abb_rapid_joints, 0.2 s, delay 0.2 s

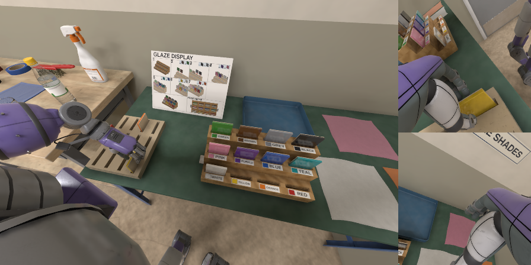R joints 131 51 -57 88 -102 109 -149, 502 -288 541, 0 0 -100, 100 0 0, 96, tips 15 -12 123, 21 106 124, 4 106 125, -13 107 122. L joints 125 116 -129 118 111 -59 -84, 225 374 78, -1 0 -100, -30 96 0, 32, tips 14 -24 124, 21 -70 125, 4 -71 125, -13 -71 121. Torso joints 464. Base. Head 28 52. Camera 137 35 544, 54 29 -79, 47 -88 0
T_ROB_R: MoveAbsJ [131.4,51.5,-56.6,88.0,-102.2,108.6,-148.6], vmax, fine, tool0;
T_ROB_R: g_MoveTo 96.0;
T_ROB_R: Set_thumb [14.9,-12.0,123.1];
T_ROB_R: Set_index [21.1,105.6,124.2];
T_ROB_R: Set_middle [3.9,106.3,125.3];
T_ROB_R: Set_ring [-12.6,106.7,121.6];
T_ROB_L: MoveAbsJ [125.2,116.2,-129.4,117.6,110.9,-59.1,-83.8], vmax, fine, tool0;
T_ROB_L: g_MoveTo 31.8;
T_ROB_L: Set_thumb [14.4,-23.7,124.1];
T_ROB_L: Set_index [21.0,-70.4,125.5];
T_ROB_L: Set_middle [3.8,-70.6,125.3];
T_ROB_L: Set_ring [-12.7,-70.7,121.2];
Set_torso [463.9];
Set_base [0.0,0.0,0.0];
Set_head [27.9,52.0];

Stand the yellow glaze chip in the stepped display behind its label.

T_ROB_L: MoveAbsJ [125.2,116.2,-129.4,117.7,110.8,-59.0,-83.7], vmax, fine, tool0;
T_ROB_L: g_MoveTo 20.8;
T_ROB_L: Set_thumb [15.4,-28.7,124.1];
T_ROB_L: Set_index [21.0,-63.9,125.5];
T_ROB_L: Set_middle [3.8,-64.1,125.3];
T_ROB_L: Set_ring [-12.7,-65.8,121.2];
Set_base [0.1,0.0,0.0];
Set_head [27.8,52.0];
